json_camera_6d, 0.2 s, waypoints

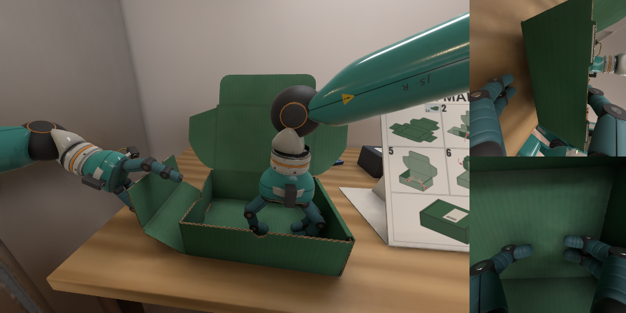R 89 152 331, 0 92 39, 99 5 -12, 43, tips 0 -30 130, 12 29 130, -12 29 130. L -139 80 340, 87 46 15, 46 -70 -54, 105, tips 0 62 146, 12 -61 147, -12 -60 147. Base. Head 8 23. Camera 271, 0 -92 -39
{"right": {"position": [0.089, 0.152, 0.331], "rotation": [0.134, -0.390, 0.911, 0.991, 0.049, -0.125], "gripper": 0.043, "thumb": [0.000, -0.030, 0.130], "index": [0.012, 0.029, 0.130], "middle": [-0.012, 0.029, 0.130]}, "left": {"position": [-0.139, 0.080, 0.340], "rotation": [0.142, -0.543, 0.828, 0.464, -0.702, -0.540], "gripper": 0.105, "thumb": [0.000, 0.062, 0.146], "index": [0.012, -0.061, 0.147], "middle": [-0.012, -0.060, 0.147]}, "base": [0.000, 0.000, 0.000], "head": [0.139, 0.401]}

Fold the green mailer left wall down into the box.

{"right": {"position": [0.090, 0.165, 0.335], "rotation": [0.130, -0.383, 0.915, 0.991, 0.055, -0.118], "gripper": 0.050, "thumb": [0.000, -0.033, 0.131], "index": [0.012, 0.029, 0.133], "middle": [-0.012, 0.039, 0.135]}, "left": {"position": [-0.122, 0.079, 0.338], "rotation": [0.141, -0.538, 0.831, 0.435, -0.720, -0.540], "gripper": 0.106, "thumb": [0.000, 0.062, 0.146], "index": [0.012, -0.060, 0.147], "middle": [-0.012, -0.061, 0.147]}, "base": [0.000, 0.000, 0.000], "head": [0.137, 0.401]}
